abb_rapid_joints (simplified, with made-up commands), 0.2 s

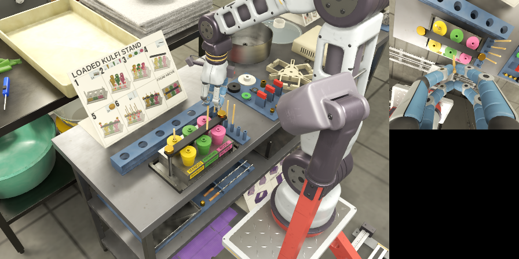R joints 4 1 127 0 52 63, 594 -23 286, 0 0 -100, 40 -92 0, 0, tips 18 -7 146, 18 9 146, -18 5 146, -18 -6 145. Torso joints 503. Camera 36 609 992, 51 -50 -70, -70 -72 0
MoveAbsJ [3.5,0.5,127.5,-0.3,52.0,63.2], v10, fine, tool0;
g_MoveTo 0.3;
Set_thumb [18.3,-7.2,146.5];
Set_index [18.4,9.1,146.5];
Set_middle [-18.4,4.9,145.6];
Set_ring [-18.4,-5.8,145.5];
Set_torso [503.3];

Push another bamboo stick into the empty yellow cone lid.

MoveAbsJ [-4.2,-0.3,126.2,0.4,54.3,70.6], v300, fine, tool0;
Set_thumb [18.3,5.2,140.7];
Set_index [18.4,-8.5,137.8];
Set_middle [-18.4,-9.5,137.6];
Set_ring [-18.4,8.1,138.1];
